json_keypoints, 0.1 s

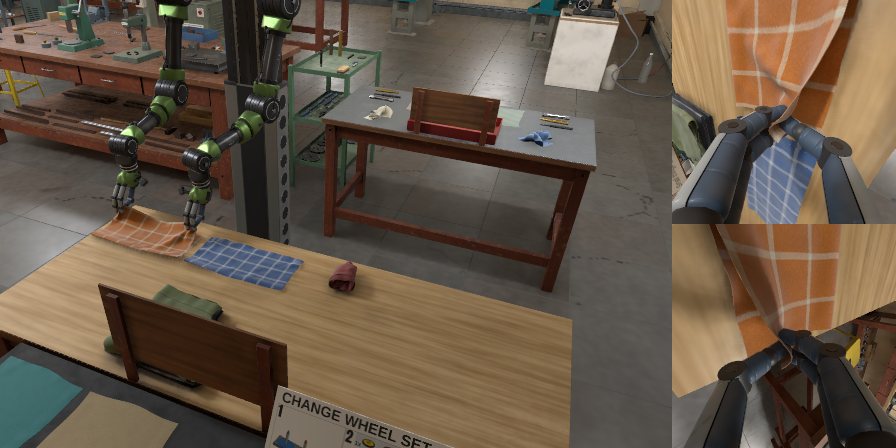R 576 -192 849, 57 0 -82, 82 0 57, 0, tips 0 -1 143, 12 3 147, -12 4 147. L 572 111 848, 57 0 -82, -82 0 -57, 0, tips 0 3 144, 12 -3 146, -12 -1 146. Base. Camera 1829 1107 1832, -80 -29 -53, -36 93 3
{"right": {"points": [507.6, -191.4, 947.3, 567.7, -192.0, 842.9, 584.1, -192.0, 854.3], "thumb": [0.0, -0.9, 143.4], "index": [11.5, 2.7, 147.4], "middle": [-11.5, 3.6, 147.3]}, "left": {"points": [504.2, 111.3, 947.2, 563.9, 111.2, 842.6, 580.4, 111.2, 853.9], "thumb": [0.0, 3.3, 144.2], "index": [11.5, -3.4, 146.1], "middle": [-11.5, -0.6, 146.4]}, "base": [0.0, 0.0, 0.000]}

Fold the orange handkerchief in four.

{"right": {"points": [500.0, -191.5, 931.4, 559.9, -192.1, 827.0, 576.7, -192.0, 838.6], "thumb": [0.0, 24.0, 126.7], "index": [11.5, -22.2, 132.6], "middle": [-11.5, -19.8, 133.4]}, "left": {"points": [497.2, 110.8, 931.8, 556.2, 111.2, 826.8, 572.8, 111.1, 838.1], "thumb": [0.0, -23.6, 126.1], "index": [11.5, 18.1, 133.6], "middle": [-11.5, 22.2, 132.3]}, "base": [0.1, 0.1, 0.000]}
